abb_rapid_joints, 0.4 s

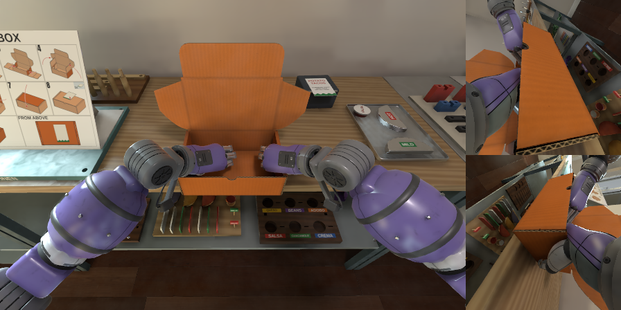R joints 50 40 -36 115 39 -53 -50, 538 -119 863, 68 -15 -72, 17 98 -4, 8, tips 13 39 123, 21 62 124, 4 61 125, -12 63 121. L joints 50 29 -37 112 35 -57 -44, 535 58 854, 60 9 -79, -22 97 -6, 76, tips 8 -2 124, 17 -93 125, 4 -92 125, -12 -94 122. Torso joints 421. Base. Head 0 48. Camera 166 0 1301, 67 0 -74, 0 -100 0
T_ROB_R: MoveAbsJ [49.6,39.8,-36.2,114.7,38.5,-52.8,-49.9], vmax, fine, tool0;
T_ROB_R: g_MoveTo 7.8;
T_ROB_R: Set_thumb [12.9,38.8,122.7];
T_ROB_R: Set_index [20.8,61.7,123.8];
T_ROB_R: Set_middle [3.8,61.5,124.9];
T_ROB_R: Set_ring [-12.4,63.3,121.1];
T_ROB_L: MoveAbsJ [50.0,29.2,-36.7,111.6,34.8,-56.8,-43.7], vmax, fine, tool0;
T_ROB_L: g_MoveTo 75.5;
T_ROB_L: Set_thumb [7.7,-2.0,124.1];
T_ROB_L: Set_index [17.4,-93.4,124.8];
T_ROB_L: Set_middle [3.9,-91.6,125.3];
T_ROB_L: Set_ring [-12.3,-93.9,121.6];
Set_torso [420.8];
Set_base [0.0,0.0,0.0];
Set_head [0.0,47.9];

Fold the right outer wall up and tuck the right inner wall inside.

T_ROB_R: MoveAbsJ [49.9,39.2,-36.5,113.6,38.2,-52.8,-50.0], vmax, fine, tool0;
T_ROB_R: g_MoveTo 11.2;
T_ROB_R: Set_thumb [12.6,36.5,122.9];
T_ROB_R: Set_index [20.8,63.3,123.2];
T_ROB_R: Set_middle [3.8,64.5,124.9];
T_ROB_R: Set_ring [-12.4,65.8,121.1];
T_ROB_L: MoveAbsJ [50.2,29.1,-37.1,110.0,35.6,-56.6,-44.3], vmax, fine, tool0;
T_ROB_L: g_MoveTo 73.9;
T_ROB_L: Set_thumb [14.7,-3.5,125.1];
T_ROB_L: Set_index [21.4,-91.5,125.7];
T_ROB_L: Set_middle [3.9,-92.6,125.3];
T_ROB_L: Set_ring [-12.3,-93.5,121.6];
Set_torso [419.8];
Set_base [0.0,-0.1,0.0];
